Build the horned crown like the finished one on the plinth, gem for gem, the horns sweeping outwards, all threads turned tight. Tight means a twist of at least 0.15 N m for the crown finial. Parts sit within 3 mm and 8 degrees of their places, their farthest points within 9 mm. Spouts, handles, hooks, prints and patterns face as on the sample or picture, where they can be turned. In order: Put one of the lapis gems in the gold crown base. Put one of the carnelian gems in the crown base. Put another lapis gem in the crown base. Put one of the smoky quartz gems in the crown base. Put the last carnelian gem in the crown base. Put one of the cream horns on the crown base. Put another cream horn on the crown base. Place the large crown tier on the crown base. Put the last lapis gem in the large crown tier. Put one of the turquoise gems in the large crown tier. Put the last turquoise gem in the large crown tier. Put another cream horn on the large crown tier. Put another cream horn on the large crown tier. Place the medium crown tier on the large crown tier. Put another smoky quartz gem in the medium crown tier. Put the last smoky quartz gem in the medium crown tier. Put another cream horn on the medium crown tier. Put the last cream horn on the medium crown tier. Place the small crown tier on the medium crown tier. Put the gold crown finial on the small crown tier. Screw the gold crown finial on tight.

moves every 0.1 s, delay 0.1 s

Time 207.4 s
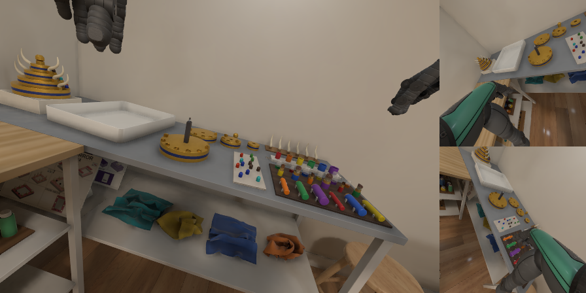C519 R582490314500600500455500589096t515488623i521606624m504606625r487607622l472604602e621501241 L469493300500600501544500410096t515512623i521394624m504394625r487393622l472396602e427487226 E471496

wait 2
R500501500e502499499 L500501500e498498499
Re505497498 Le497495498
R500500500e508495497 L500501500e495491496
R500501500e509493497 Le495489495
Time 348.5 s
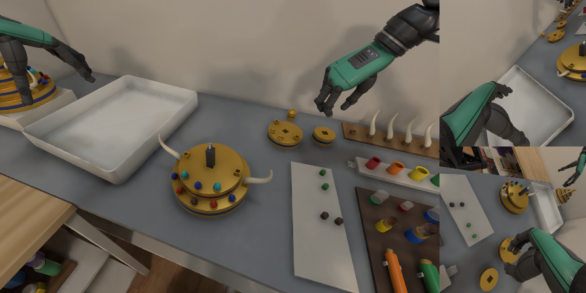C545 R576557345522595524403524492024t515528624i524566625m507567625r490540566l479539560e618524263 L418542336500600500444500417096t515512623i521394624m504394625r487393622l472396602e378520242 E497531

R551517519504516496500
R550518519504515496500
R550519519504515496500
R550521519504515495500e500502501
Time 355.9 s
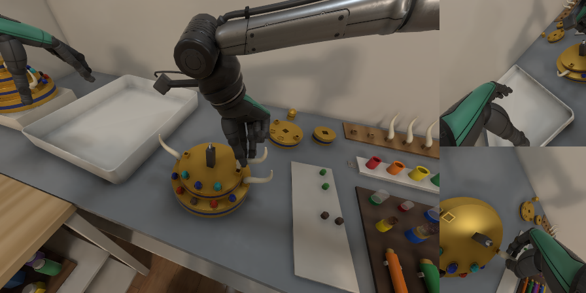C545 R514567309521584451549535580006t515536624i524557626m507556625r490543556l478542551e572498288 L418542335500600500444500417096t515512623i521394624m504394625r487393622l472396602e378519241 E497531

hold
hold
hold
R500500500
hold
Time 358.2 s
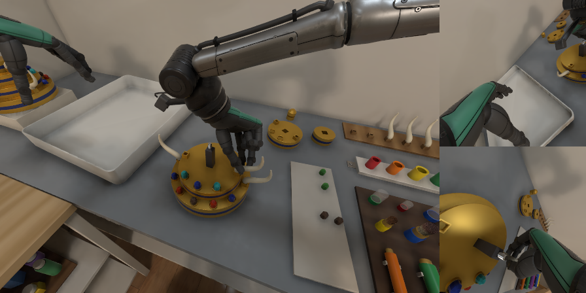C545 R513573310528579446562528574006t512535624i523555625m505557625r490543556l478542551e560499290 L418542336500600500444500417096t515512623i521394624m504394625r487393622l472396602e378520242 E497531

Rt509520493
hold
hold
R500502499502498506500
R502498498503496511500t508516495i499494498m500492496
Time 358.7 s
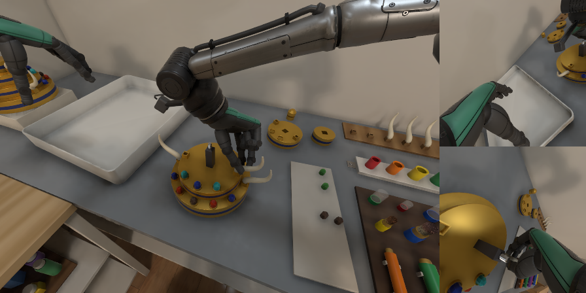C545 R513573310529579446562528573006t512535624i523554625m505557625r490543556l478542551e561499290 L418542336500600500444500417096t515512623i521394624m504394625r487393622l472396602e378520242 E497531

R502497498504496511500t502505499i500498499m500497499
R502497498503497508500t498499500i500500499m500501500
R501498499502498505500t498499500i499500500m500502500
Rt498498500i499501500m500502500
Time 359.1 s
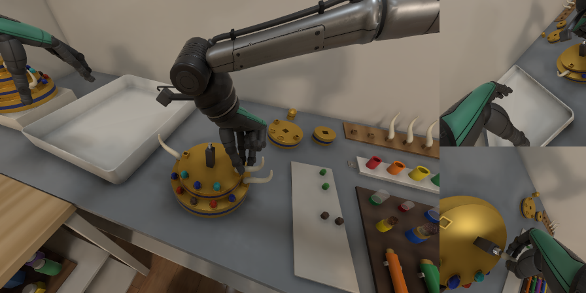C545 R514572309520585451554532577009t513533625i524557625m506557625r490543556l478542551e569497288 L418542335500600500444500417096t515512623i521394624m504394625r487393622l472396602e378520241 E497531

Rt499498500i500501500m500503500
Rt500495499i500506499m500505500r500499501l500499501
Rt501497500i500506500m500505500r500499502
Rt502498500r500498506l501498505
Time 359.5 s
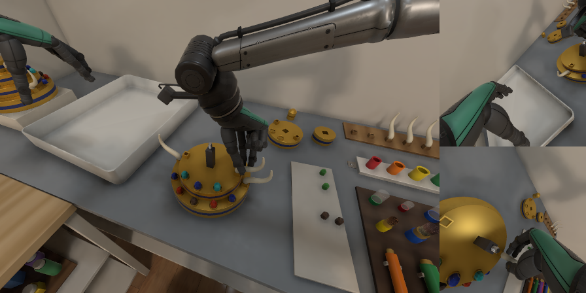C545 R514572309519585451554532578014t512531624i523558625m506561625r490543556l478541551e569497288 L418542336500600500444500417096t515512623i521394624m504394625r487393622l472396602e378520241 E497531

Rr500499504
R500495499m501501500r500499507
R500487499t501501500r500499505l500500502
R506476501l500500502
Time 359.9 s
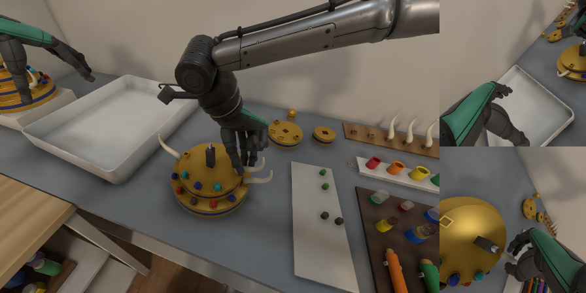C545 R514571309519585451554532578020t514529624i523563625m506564625r490541563l479539556e570497288 L418542335500600500444500417096t515512623i521394624m504394625r487393622l472396602e378520241 E497531

R516468505500502500500e516487489
R530472508501504501500t501498500i500503500m500502500r500500501l500500502e527489486
R545487512501505502500e538497485
R555500514501506502500t500498500l500500502e545505484
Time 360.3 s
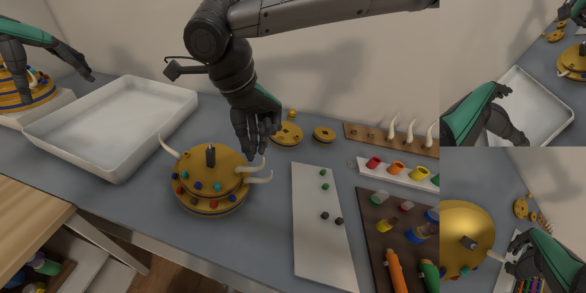C545 R522560312517586452556532576021t515529624i523565625m507565625r490540566l478539558e580493283 L418542336500600500444500417096t515512623i521394624m504394625r487393622l472396602e378520242 E497531

R559505516502507502500e545508482
R558505516502507502500e542510481
R557505515502506502500e539512480
R557505515502507502500e536515480
